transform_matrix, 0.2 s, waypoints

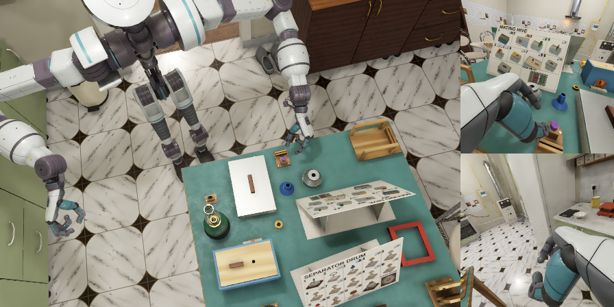R 509 -551 336, 65 30 -70, 41 -91 0, 11, tips 24 36 133, 26 81 136, 9 54 93. L 563 420 94, 20 -60 -77, -96 -27 -4, 14, tips 29 -31 154, 30 -88 156, 7 -43 95. Base. Camera 1079 -92 1661, -37 14 -92, 48 87 -7
right matrix: 0.638 0.411 0.650 0.509 0.287 -0.911 0.295 -0.551 0.714 -0.002 -0.700 0.336; gripper: 0.011; thumb: 0.024 0.036 0.133; index: 0.026 0.081 0.136; middle: 0.009 0.054 0.093
left matrix: 0.181 -0.963 0.198 0.563 -0.751 -0.265 -0.605 0.420 0.635 -0.039 -0.772 0.094; gripper: 0.014; thumb: 0.029 -0.031 0.154; index: 0.030 -0.088 0.156; middle: 0.007 -0.043 0.095
base: 0.000 0.000 0.000

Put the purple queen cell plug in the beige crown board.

right matrix: 0.638 0.412 0.650 0.510 0.286 -0.911 0.296 -0.550 0.715 -0.002 -0.700 0.336; index: 0.026 0.080 0.136; middle: 0.009 0.055 0.093
left matrix: 0.176 -0.967 0.184 0.570 -0.755 -0.252 -0.606 0.379 0.632 -0.033 -0.774 0.065; middle: 0.007 -0.043 0.096
base: -0.001 0.000 0.000
